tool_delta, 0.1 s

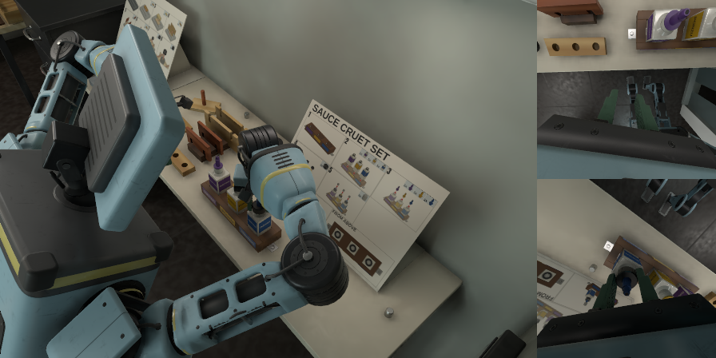R -14 773 625, 0 100 0, -100 0 10, 35. L -262 728 753, 0 100 0, 41 0 -91, 30. Base. Camera 897, 1 73 68, 100 -1 0

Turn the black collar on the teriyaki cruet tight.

R500500500500500505487 L500500500 B500500500
